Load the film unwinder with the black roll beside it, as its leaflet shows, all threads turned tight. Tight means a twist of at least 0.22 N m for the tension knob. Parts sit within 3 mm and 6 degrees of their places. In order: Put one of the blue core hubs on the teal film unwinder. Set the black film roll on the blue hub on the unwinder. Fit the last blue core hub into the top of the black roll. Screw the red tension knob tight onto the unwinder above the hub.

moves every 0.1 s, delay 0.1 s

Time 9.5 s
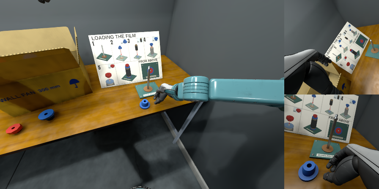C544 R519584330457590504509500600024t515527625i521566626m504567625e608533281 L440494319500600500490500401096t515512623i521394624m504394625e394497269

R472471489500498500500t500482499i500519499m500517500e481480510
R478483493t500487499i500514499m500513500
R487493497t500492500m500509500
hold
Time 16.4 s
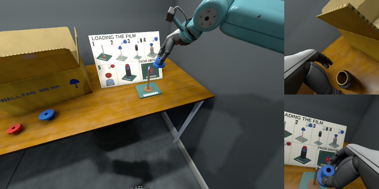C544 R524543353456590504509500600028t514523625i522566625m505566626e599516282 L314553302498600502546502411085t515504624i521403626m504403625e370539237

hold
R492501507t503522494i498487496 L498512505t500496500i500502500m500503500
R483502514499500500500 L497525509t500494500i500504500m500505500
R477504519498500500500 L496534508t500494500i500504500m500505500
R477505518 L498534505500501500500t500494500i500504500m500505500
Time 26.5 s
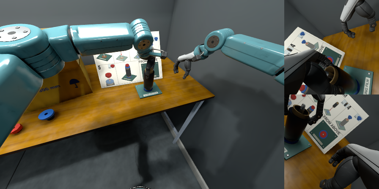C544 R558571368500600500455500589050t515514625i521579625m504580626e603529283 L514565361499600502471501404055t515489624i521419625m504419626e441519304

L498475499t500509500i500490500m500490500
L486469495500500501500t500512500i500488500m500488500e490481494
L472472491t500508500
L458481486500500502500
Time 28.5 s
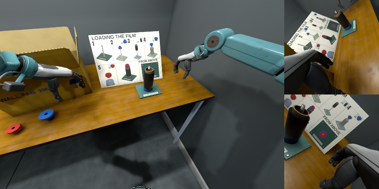C544 R558571368500600500455500589050t515514625i521579625m504580626e603529283 L425566319491599506448501414081t515502624i522405625m504405626e370537240

L450511478500503501500e499524453
L450512478500503501500e501521457
L453513480500502502500e504519464
L463515485500502502500e504514473
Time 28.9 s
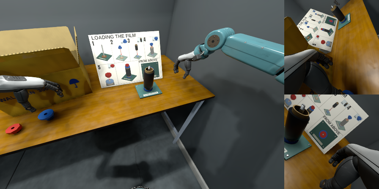C544 R558570368500600500455500589050t515514625i521579625m504580626e603529283 L404570309490599508445501417081t515502624i522405625m504405626e371547222

L475515491
L487510496
hold
hold
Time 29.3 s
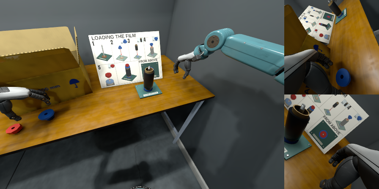C544 R558571368500600500455500589050t515514625i521579625m504580626e603529283 L395575306489599508444501417081t515502624i522405625m504405626e372549217

hold
hold
L503508504t500495500i500505500m500505500
L505517508
L505523509i500505500m500505500
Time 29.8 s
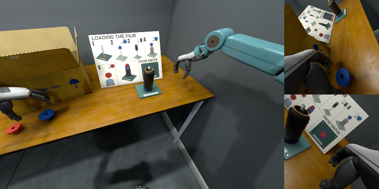C544 R558571368500600500455500589050t515514625i521579625m504580626e603529283 L395578307489599508444500417076t515499625i521408625m504408626e371548218

L503524506t500496500i500505500m500505500
L501519503t500496500i500505500m500505500
L500514501t500496500i500505500m500505500
L500507500t500496500i500505500m500505500
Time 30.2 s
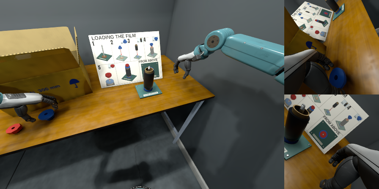C544 R558571368500600500455500589050t515514625i521579625m504580626e603529283 L396586309489599508444500417065t515494625i521414625m504414626e371548218

Lt500496500i500505500m500505500
Lt500496500i500505500m500505500
Lt500496500i500505500m500505500
L500500500t500496500i500505500m500506500
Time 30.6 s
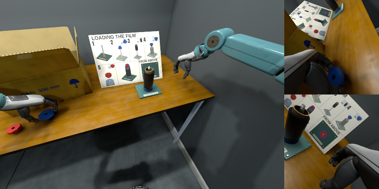C544 R558571368500600500455500589050t515514625i521579625m504580626e603529283 L396588309489599508444500417054t515490625i521421625m504420626e371548218

Lt500496500i500505500m500506500
Lt500499500i500501500m500501500
Lt500491499i500504499m500502499
Lt501482498i499509498m500504498
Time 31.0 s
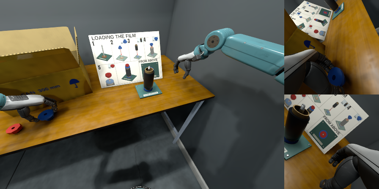C544 R558571368500600500455500589050t515514625i521579625m504580626e603529283 L396588309489599508444500417050t515489625i521423625m504423626e371548218

Lt501477497i499513498m501507498
Lt501479497
Lt501478496i500515497m501509498
Lm500509498
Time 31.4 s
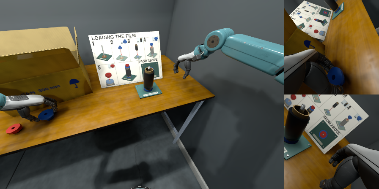C544 R558571368500600500455500589050t515514625i521579625m504580626e603529283 L396588309489599508444500417048t515487624i521424625m504424625e371548218

hold
L500498500
L501488500e500503502
L505478502
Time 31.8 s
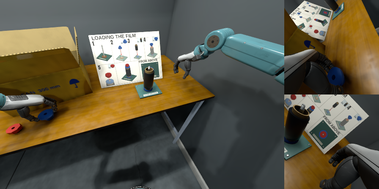C544 R558571368500600500455500589050t515514625i521579625m504580626e603529283 L396587309489599508444500417048t515487624i522425625m504424625e371548218

L520476509500498500500
L537479516500497500500
L546483519
L548486520500498500500
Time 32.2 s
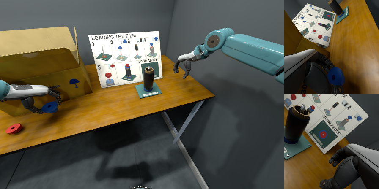C544 R558571368500600500455500589050t515514625i521579625m504580626e603529283 L410577315488599507446500416048t515487624i522425625m504424625e370543229

L548487521
L548486521
L547486521501501500500
L546485521500502500500e514477548
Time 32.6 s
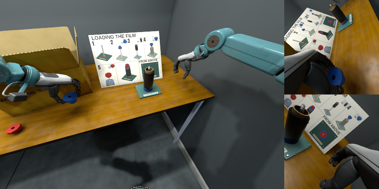C544 R558571368500600500455500589050t515514625i521579625m504580626e603529283 L428571323488599507447500415048t515487624i522425625m504424625e371537244

L546485521500502499500e519477547
L546484521501502499500e523477545
L546484521e527478541
L546483522500502500500t503477496e530478540
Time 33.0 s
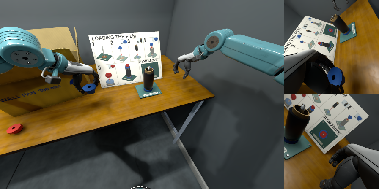C544 R558571368500600500455500589050t515514625i521579625m504580626e603529283 L450564334489599508445500417048t515487624i522425625m504424625e382525269

L545482522e534480538
L545482522e536481534
L545482522e538483531
L545482523e541483528
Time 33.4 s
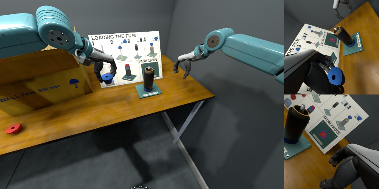C544 R558570368500600500455500589050t515514625i521579625m504580626e603529283 L469556343488599507444499417048t516487624i522424625m504424625e397516285

L545482523e542484524
L545482522
L545482522
L544482523501499500500
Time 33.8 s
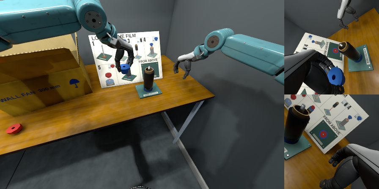C544 R558571368500600500455500589050t515514625i521579625m504580626e603529283 L486550352488599507444499417048t516487624i522424625m504424625e412511293

L542483522
L538485519501499499500t501477496
L528489514
L517492509501499500500
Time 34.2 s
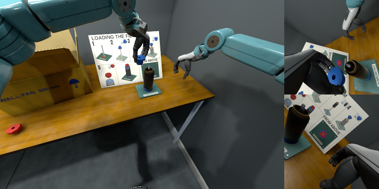C544 R558571368500600500455500589050t515514625i521579625m504580626e603529283 L504542361489599507445500417048t516487624i522424625m504424625e436508300

L507496505
hold
L500500500
hold
L500500500
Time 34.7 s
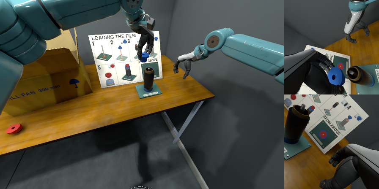C544 R558571368500600500455500589050t515514625i521579625m504580626e603529283 L506541363488599508445500416048t516487624i522424625m504424625e439508300

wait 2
L509501498e506498499
L518504496499500499500t500477496e515498501
L519508495e514501502
L514513496499500499500e508504502
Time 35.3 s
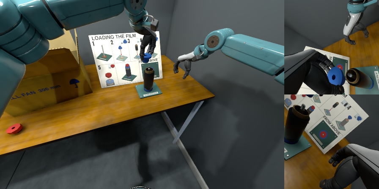C544 R558571368500600500455500589050t515514625i521579625m504580626e603529283 L511543362489599507445500416048t516487624i522425625m504424625e443508300

L507514499
L502513500
L500511499
L500512499
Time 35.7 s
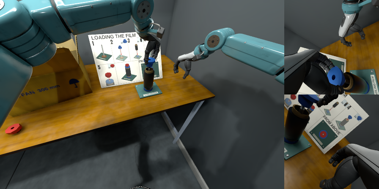C544 R558570368500600500455500589050t515514625i521579625m504580626e603529283 L514548361490599506445500416048t515487624i522425625m504424625e443510301

L500513500
L500514500
L500513500
L500513500
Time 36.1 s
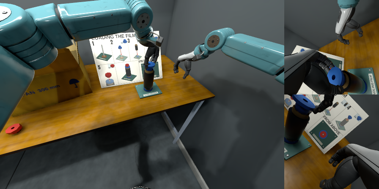C544 R558570368500600500455500589050t515514625i521579625m504580626e603529283 L514554361490599506445500416048t515487624i522425625m504424625e442512302

L500511501
L500507501
L500503500
hold
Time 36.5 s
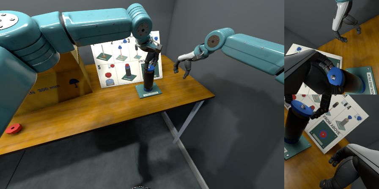C544 R558570368500600500455500589050t515514625i521579625m504580626e603529283 L514558361490599506445500416048t515487624i522425625m504424625e442514302

hold
Lt501489499i499507499m500504499
Lt501500500i500501500m500501500
L500500500500499500500t500501500i500499500m500499500
Lt500501500i500498500m500498500
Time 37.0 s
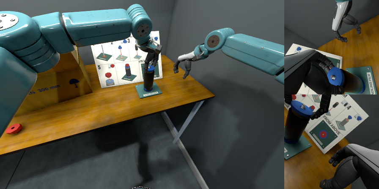C544 R558570368500600500455500589050t515514625i521579625m504580626e603529283 L514558361490599506445500416049t515488624i522424625m504424625e441514302

L500500500500499500500t500501500i500498500m500497500
L500498500t500502500i500497500m500497500
L499487500500499500500t500507500i500491500m500491500
L495476498t500506500i500490500m500491500e498486495
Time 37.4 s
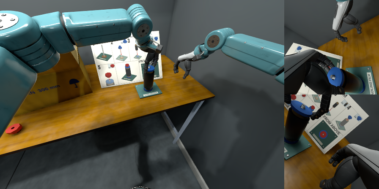C544 R558570368500600500455500589050t515514625i521579625m504580626e603529283 L514557361490599506447500415055t515491624i522421625m504420625e442513302

L477477490500499500500t500503500i499493500
L459484483500498501500
L449492480
L448496478499499500500e445497483
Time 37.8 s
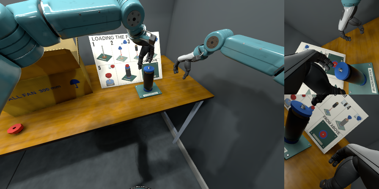C544 R558571368500600500455500589050t515514625i521579625m504580626e603529283 L502549356489599506449500414068t515495624i521412625m504412625e427509299

L448499476e446500480
L448502476e447505477
L448503475500501500500e450509475
L449507474500502501500e451514472
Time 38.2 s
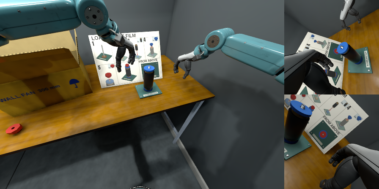C544 R558570368500600500454500589050t515514625i521579625m504580626e603529283 L480548346490599506449500414068t515495624i521412625m504412625e405510288

L450507475500503500500e454515468
L450509474499503500500
L450510474499503501500
L451511474499504501500
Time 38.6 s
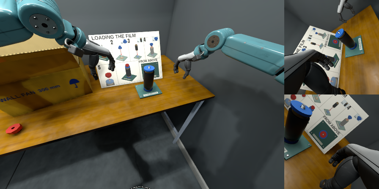C544 R558571368500600500455500589050t515514625i521579625m504580626e603529283 L458552334490599507445501416068t515495624i521412625m504412625e386518273

L451512474499504500500
L451513474499504500500
L451513474500503500500
L452513474500503501500
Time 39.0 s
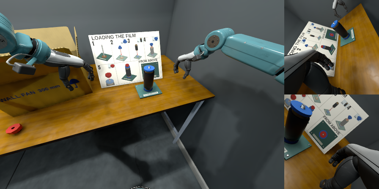C544 R558571368500600500455500589050t515514625i521579625m504580626e603529283 L438557323490599508440501420068t515495624i521412625m504412625e373531253

L451513475499503501500
L451512475499502500500
L451512475499502500500e498528455
L450512476
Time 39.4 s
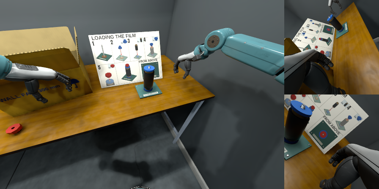C544 R558571368500600500455500589050t515514625i521579625m504580626e603529283 L417563312491599508438500422068t515495624i521412625m504412625e370543231

L450513477
L450513476
L450512476e508521471
L451513477e508518475
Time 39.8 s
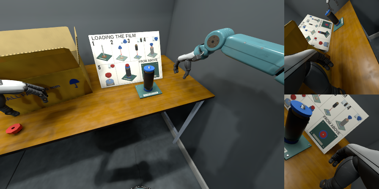C544 R558571368500600500455500589050t515514625i521579625m504580626e603529283 L398567302491599508437500422068t515495624i521412625m504412625e371550219

L451515478e508514477
L453516480500500501500e507510481
L463514485e505507488
L475515489
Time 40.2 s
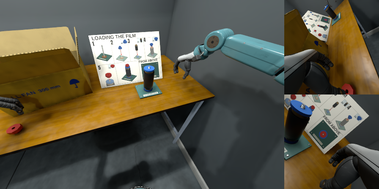C544 R558571368500600500455500589050t515514625i521579625m504580626e603529283 L375575292491599508437501422068t515495624i521412625m504412625e376557208

L488509496
L496503499
hold
L500500500500499500500
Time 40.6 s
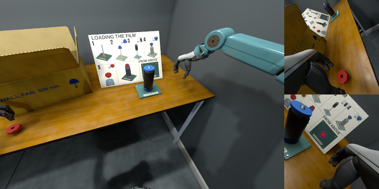C544 R558570368500600500455500589050t515514625i521579625m504580626e603529283 L370577290490599508437500422068t515495624i521412625m504412625e376558207

hold
hold
hold
L504508505t500494500i500506500m501505500
L506518509500499500500
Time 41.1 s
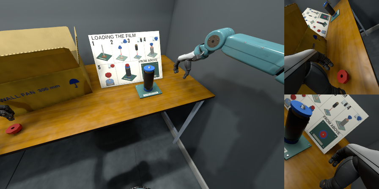C544 R558570368500600500455500589050t515514625i521579625m504580626e603529283 L370578290490599508438501422068t515495624i521412625m504412625e376558207

L506524508t500495500i500505500m500505500
L504525505500499500500t500495500i500505500m500505500
L502520503i500505500m500505500e503507498
L501514501t500496500i500505500m500505500
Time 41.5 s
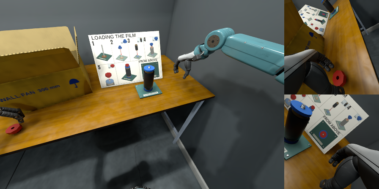C544 R558570368500600500455500589050t515514625i521579625m504580626e603529283 L373588293490599508439500421053t516488624i521420625m504419625e377559206

L500508500t500496500i500505500m500505500
Lt500496500i500505500m500505500
Lt499496500i500505500m500505500
Lt499496500i500505500m500505500
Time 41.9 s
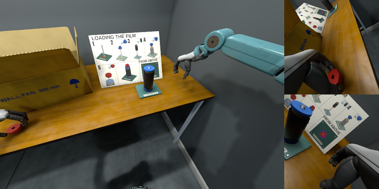C544 R558571368500600500455500589050t515514625i521579625m504580626e603529283 L373591293490599508439500421043t516484624i521426625m504426625e377561206

Lt500496500i500505500m500505500
Lt500501500i500502500m500505500
Lt500495499i500502499m500501499
Lt501486497i500506498m500502498
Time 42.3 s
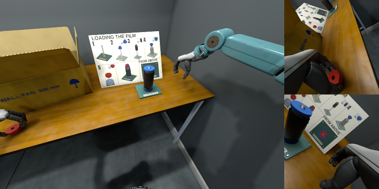C544 R558571368500600500455500589050t515514625i521579625m504580626e603529283 L373591293490599508439500421038t515483625i521430625m504430626e377560206

Lt502477495i500511497m500505498
Li500512497m500507498
L500497500i499513497m500508498
L501487501
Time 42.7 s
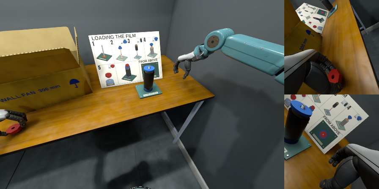C544 R558571368500600500455500589050t515514625i521579625m504580626e603529283 L373590293490599508439500421035t515480624i521430625m504429625e377560206

L505477503500499500500
L521475509500497500500t501479495
L537479516500495500500e494492513
L546483521500495500500e493492518
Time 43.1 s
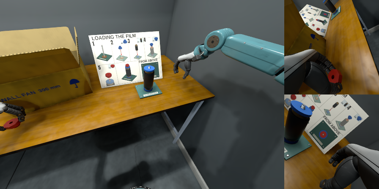C544 R558570368500600500455500589050t515514625i521579625m504580626e603529283 L381581297490599507442500419035t515480624i521430625m504430625e375557209

L548485523500495500500e492490523
L548486523500495500500
L548487523500496499500
L548488524500496499500
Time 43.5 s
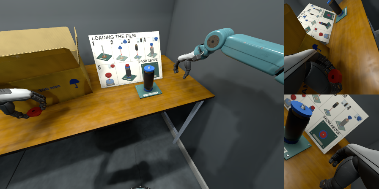C544 R558571368500600500455500589050t515514625i521579625m504580626e603529283 L402575307489599506448500415035t515480624i521430625m504430625e371550221

L548488523
L548487523501498500500
L548487524501497500500
L548487524500497499500
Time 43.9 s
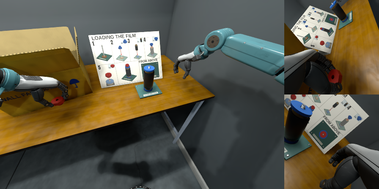C544 R558571368500600500455500589050t515514625i521579625m504580626e603529283 L422569317488599506451500413035t515480624i521430625m504430625e370539240

L547487524500497499500
Re500499500 L547487523e518469549
L548486523501497500500
L547485524501496500500
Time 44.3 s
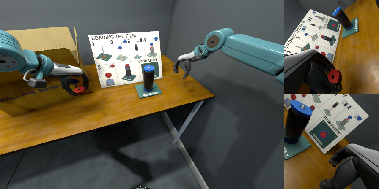C544 R558571368500600500455500589050t515514625i521579625m504580626e603528283 L442563328488599506455500411035t515480624i521430625m504430625e378525262

L547486524500496499500
L547486523500497499500
L548486523501496500500e541475537
L548486523501496500500
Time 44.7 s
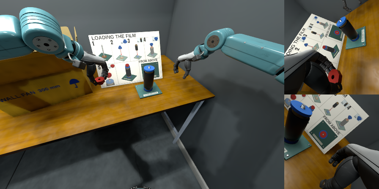C544 R558571368500600500455500589050t515514625i521579625m504580626e603528283 L460558337489599505459500409035t515480624i521430625m504430625e389517276

L547485523501496500500
L547486523500495500500
L547485524501495499500
L548485523501495499500e551487518
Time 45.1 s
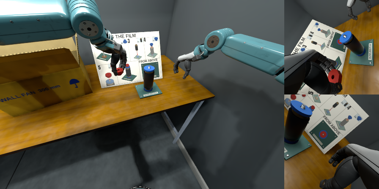C544 R558571368500600500455500589050t515514625i521579625m504580626e603528283 L483551349488599504467500406035t515480624i521430625m504430625e414508293

L547485523501495500500e554488514
L544486522501495500500e554492511
L539488519501496500500
L528490514501497500500
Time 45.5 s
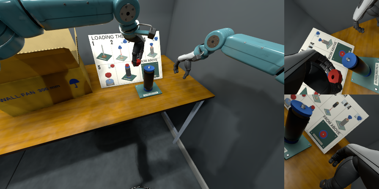C544 R558571368500600500455500589050t515514625i521579625m504580626e603528283 L502545358488599503474500404035t515480624i521430625m504430625e437504298

L517493508501498500500
L508497504t500480496i500513497
hold
hold
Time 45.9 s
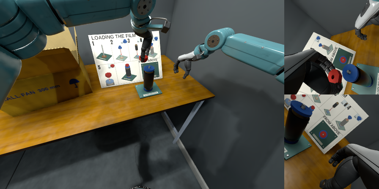C544 R558570368500600500455500589050t515514625i521579625m504580626e603528283 L507544360488599503475500403035t514480624i521430625m504430625e443504298

hold
hold
hold
hold
L508502501500500499500t503479495
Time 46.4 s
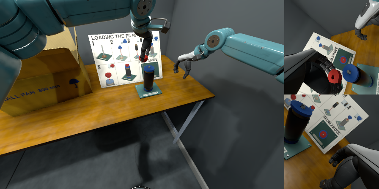C544 R558570368500600500455500589050t515514625i521579625m504580626e603528283 L506544360488599504475500403035t514480624i521431625m504430625e443504298

L515504502
L518508502
L516510502500500499500
L509510501
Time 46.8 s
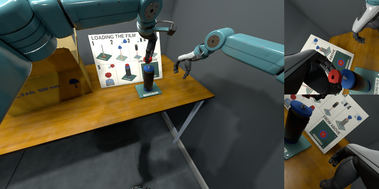C544 R558570368500600500455500589050t515514625i521579625m504580626e603528283 L512546361489599503476501403035t514480624i521430625m504430625e447506299

L503509500
L500508500
L500506500
L500505500
